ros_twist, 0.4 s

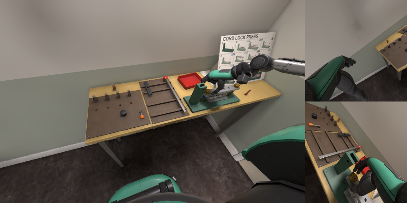R 437 -440 94, 0 0 -100, 89 45 0, 36, tips 15 21 124, 24 72 125, 6 72 125, -10 40 66, -21 38 59. L 351 349 370, 0 0 -100, -100 0 0, 96, tips 15 12 123, 21 -106 124, 4 -106 125, -13 -107 122, -28 -104 102. Base. Head -18 42. Camera 144 -26 479, 60 -23 -77, -31 -95 5

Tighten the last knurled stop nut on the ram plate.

right_twist: {linear: {x: 0.001, y: -0.001, z: -0.001}, angular: {x: 0.01, y: 0.00, z: 0.01}}
right_gripper: {position: 0.033}
right_thumb: {thumb_x: 0.001, thumb_y: 0.008, thumb_z: 0.000}
right_index: {index_x: 0.000, index_y: -0.005, index_z: 0.000}
right_middle: {middle_x: 0.000, middle_y: -0.008, middle_z: 0.000}
right_ring: {ring_x: 0.000, ring_y: 0.000, ring_z: 0.000}
right_little: {little_x: 0.000, little_y: 0.000, little_z: 0.000}
left_twist: {linear: {x: 0.000, y: 0.000, z: 0.000}, angular: {x: 0.00, y: 0.00, z: 0.00}}
left_gripper: {position: 0.096}
left_thumb: {thumb_x: 0.000, thumb_y: 0.000, thumb_z: 0.000}
left_index: {index_x: 0.000, index_y: 0.000, index_z: 0.000}
left_middle: {middle_x: 0.000, middle_y: 0.000, middle_z: 0.000}
left_ring: {ring_x: 0.000, ring_y: 0.000, ring_z: 0.000}
left_little: {little_x: 0.000, little_y: 0.000, little_z: 0.000}
cmd_vel: {linear: {x: 0.000, y: 0.000}, angular: {z: 0.000}}
head: {pan: 0.00, tilt: 0.00}
